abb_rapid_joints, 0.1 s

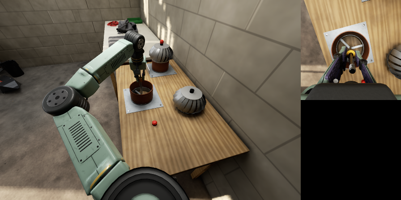R joints -44 95 76 87 94 91 143, 845 -10 935, 26 -5 -96, -12 -99 2, 22. Torso joints 619. Base. Head -6 45. Camera 237 -8 1351, 70 -7 -71, -10 -99 0
MoveAbsJ [-43.8,95.3,75.8,87.1,93.7,91.1,143.2], vmax, fine, tool0;
g_MoveTo 22.5;
Set_torso [619.0];
Set_base [0.0,0.0,0.0];
Set_head [-6.0,45.3];

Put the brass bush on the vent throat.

g_MoveTo 43.7;
Set_base [-0.2,-0.2,0.0];
